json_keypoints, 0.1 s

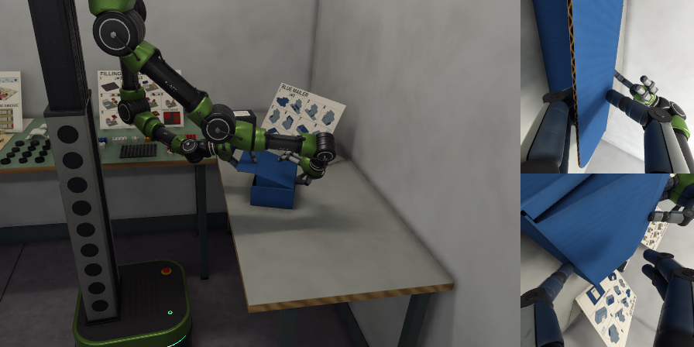R 626 -187 919, -38 81 -46, -52 22 82, 98, tips 0 -58 146, 12 57 147, -12 57 147. L 502 -124 928, 85 -30 -43, 40 -16 90, 0, tips 0 7 138, 12 -10 142, -12 -9 142. Base. Camera 145 -1480 1613, 24 85 -46, 97 -25 4
{"right": {"points": [670.8, -283.8, 973.5, 656.4, -200.1, 870.3, 594.8, -174.1, 967.0], "thumb": [0.0, -58.1, 145.8], "index": [11.5, 56.5, 146.7], "middle": [-11.5, 56.6, 146.9]}, "left": {"points": [399.9, -87.7, 980.4, 506.0, -125.1, 937.5, 498.0, -121.9, 919.5], "thumb": [0.0, 6.6, 137.7], "index": [11.5, -9.6, 141.8], "middle": [-11.5, -9.4, 141.6]}, "base": [0.0, 0.0, 0.000]}

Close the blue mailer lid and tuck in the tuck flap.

{"right": {"points": [670.8, -283.2, 973.2, 656.4, -199.5, 870.0, 594.7, -173.5, 967.0], "thumb": [0.0, -58.2, 145.4], "index": [11.5, 56.1, 146.5], "middle": [-11.5, 56.2, 146.7]}, "left": {"points": [400.0, -87.7, 981.1, 506.3, -125.0, 938.6, 498.3, -121.8, 920.5], "thumb": [0.0, 4.6, 139.7], "index": [11.5, -4.6, 141.8], "middle": [-11.5, -6.4, 142.6]}, "base": [-0.1, 0.1, 0.000]}
